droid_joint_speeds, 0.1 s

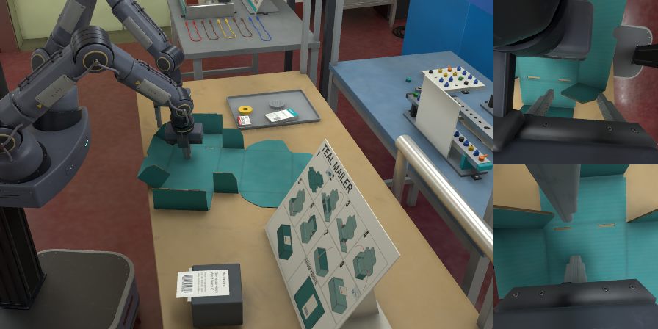R joints -25 60 -4 83 -4 39 -66, 504 52 17, 1 24 -97, 100 2 1, 0. L joints -29 39 -21 102 -9 46 -71, 453 123 87, -2 0 -100, -100 -1 2, 84. Torso joints 547. Base. Camera 799 -1393 977, -6 82 -56, 100 7 0

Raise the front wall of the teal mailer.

[0.00, 0.00, 0.00, 0.00, 0.00, 0.00, 0.00, 1.00, 0.16, 0.19, 0.07, -0.45, 0.04, 0.23, -0.12, 0.25, 0.000, 0.000, 0.000, 0.00]
